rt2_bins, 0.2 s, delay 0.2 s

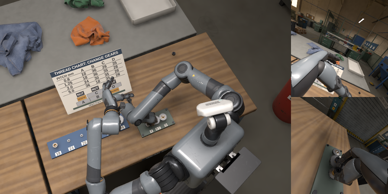R 410 -20 932, 0 -1 -100, -63 -77 0, 17, tips 16 30 123, 25 64 124, 6 63 124, -13 40 64. L 486 84 1363, 15 -88 -45, -99 -15 -4, 96, tips 17 13 122, 29 -106 124, 6 -107 125, -18 -107 121. Base. Camera -66 464 2581, 32 -31 -89, -69 -73 0

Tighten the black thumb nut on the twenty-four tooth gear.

0 128 128 128 127 128 48 253 128 129 128 127 127 127 128 128 128 128 128 127 128 128 128 128 128 128 0 128 128 128 128 128 128 128 128 128 128 128 128 128 128 128
